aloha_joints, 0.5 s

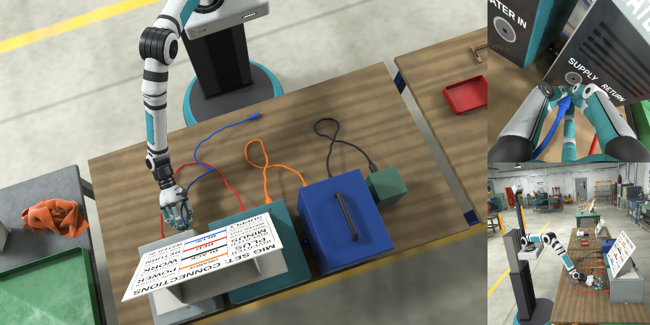R joints 34 71 73 123 40 -39, 797 -341 84, 91 3 -42, -10 -95 -28, 12, tips 0 -12 146, 8 -2 144, 6 10 145, -10 16 146, -18 -8 145. Torso joints 771. Base. Camera 1150 -77 1490, -34 1 -94, 30 95 -10
[0.602, 1.244, 1.272, 2.150, 0.699, -0.689, 0.07, 0.000, -0.012, 0.146, 0.008, -0.002, 0.144, 0.006, 0.010, 0.145, -0.010, 0.016, 0.146, -0.018, -0.008, 0.145, 0.771, 0.000, 0.000, 0.000]

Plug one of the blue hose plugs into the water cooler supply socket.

[0.599, 1.298, 1.183, 2.123, 0.722, -0.667, 0.00, 0.000, -0.001, 0.140, -0.002, 0.001, 0.137, -0.001, -0.002, 0.137, -0.003, 0.003, 0.139, -0.006, -0.002, 0.138, 0.771, 0.000, 0.000, 0.000]
